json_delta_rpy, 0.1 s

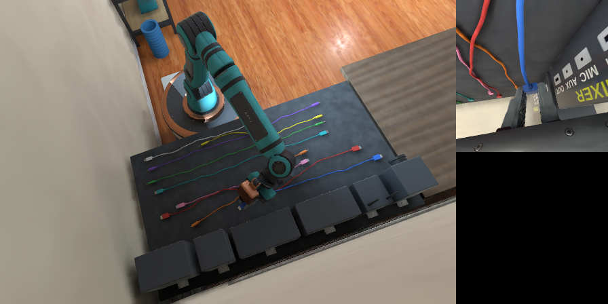R 777 286 73, 48 -60 -64, 77 63 0, 19. Camera 1003 342 1133, -38 -11 -92, -3 99 -11

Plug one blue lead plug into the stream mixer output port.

{"arm": {"position": {"x": 1.4, "y": -2.3, "z": 0.3}, "rotation": {"roll": -0.1, "pitch": 0.0, "yaw": 4.0}, "grip": 0.00}}
